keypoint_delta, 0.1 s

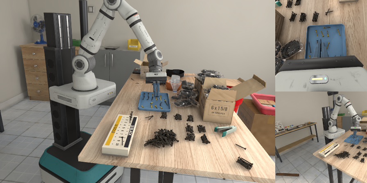R 114 361 996, 5 78 -63, -100 6 0, 2. Base. Camera 412, 1 33 94, 100 -4 0

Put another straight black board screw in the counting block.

R489464465496518525506519529 B500500500
